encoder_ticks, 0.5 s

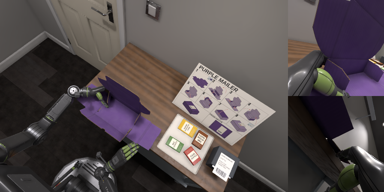R joints 17 28 -79 91 -83 -95 99, 441 -168 795, 85 -42 -32, 37 4 93, 96, tips 15 -11 123, 21 102 125, 4 103 126, -13 105 122, -28 103 103. L joints 25 12 -4 74 87 -54 -17, 587 92 882, 6 -90 -42, -93 10 -36, 91, tips 18 6 124, 21 -99 126, 4 -100 125, -13 -100 122, -27 -99 105. Torso joints 404. Base. Camera 326 -237 1810, 38 19 -91, 57 -82 7
2246,2366,1155,3083,1107,965,3179,96,15,-11,123,21,102,125,4,103,126,-13,105,122,-28,103,103,2334,2180,2007,2891,3035,1433,1858,91,18,6,124,21,-99,126,4,-100,125,-13,-100,122,-27,-99,105,404,0,0,2048

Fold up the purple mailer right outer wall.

2285,2481,1153,3288,1200,1072,3125,96,15,-11,124,21,104,124,4,106,125,-13,105,122,-28,103,103,2344,2189,1994,2877,3013,1428,1890,96,-6,10,119,22,-104,123,4,-100,125,-13,-101,122,-27,-101,104,404,0,0,2048
